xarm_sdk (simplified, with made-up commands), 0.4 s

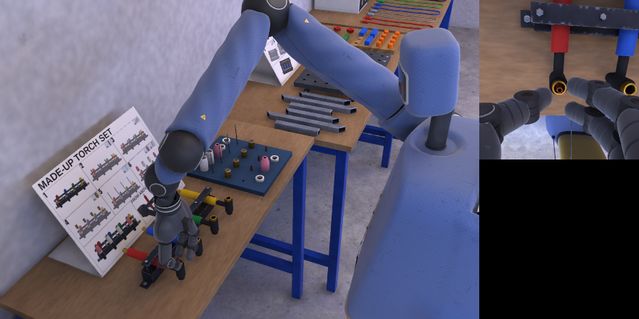R 543 305 79, 2 -8 -100, 8 -99 8, 14, tips 0 -19 176, 15 18 178, -15 17 178. Base. Camera -79 963 998, 45 -68 -58, -86 -52 -5
arm.set_servo_cartesian([543.5, 304.6, 78.6, 175.5, -1.0, 4.6])
arm.set_gripper_position(78)
arm.move_thumb(0.0, -18.9, 176.5)
arm.move_index(15.2, 17.7, 178.4)
arm.move_middle(-15.2, 17.3, 177.8)
base.move(0.0, 0.0, 0.0)

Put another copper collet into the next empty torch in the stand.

arm.set_servo_cartesian([548.0, 278.2, 119.8, 175.5, -1.1, 7.1])
arm.move_thumb(0.0, -19.1, 176.5)
arm.move_index(15.2, 18.2, 178.7)
arm.move_middle(-15.2, 17.4, 177.8)
